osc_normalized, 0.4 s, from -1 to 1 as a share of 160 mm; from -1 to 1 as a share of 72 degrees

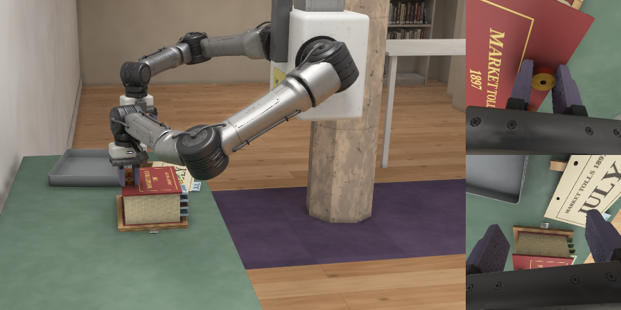R 472 -307 983, 0 0 -100, -96 -27 0, 94. L 520 0 918, 0 0 -100, 99 14 0, 26. Base. Camera 607 1695 1519, -21 -93 -30, -98 21 2

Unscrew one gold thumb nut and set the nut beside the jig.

[0.000, 0.000, 0.000, 0.000, 0.000, 0.000, -1.00, 0.000, 0.000, 0.000, -0.001, 0.001, -0.070, 0.12, 0.000, 0.000, 0.000]
